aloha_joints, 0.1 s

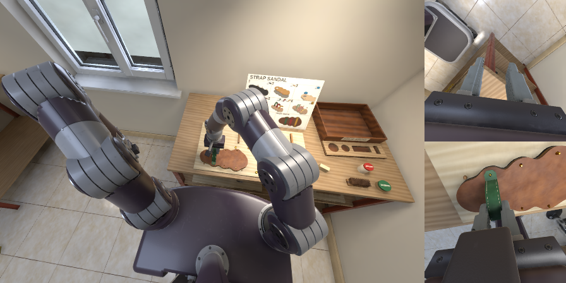R joints -36 41 27 87 -2 26 38, 391 49 104, -1 -3 -100, 0 -100 3, 22. L joints 48 18 30 120 0 12 -105, 253 402 165, 1 1 -100, 84 54 1, 38. Torso joints 789. Base. Camera 9 11 849, 50 7 -86, 14 -99 0
[0.834, 0.311, 0.519, 2.086, -0.001, 0.214, -1.832, 0.41, -0.632, 0.719, 0.475, 1.512, -0.043, 0.457, 0.672, 0.24, 0.789, 0.000, 0.000, 0.000]

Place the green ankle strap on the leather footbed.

[0.834, 0.311, 0.519, 2.086, -0.001, 0.214, -1.831, 0.41, -0.631, 0.726, 0.477, 1.508, -0.043, 0.450, 0.671, 0.00, 0.789, 0.000, 0.000, 0.000]
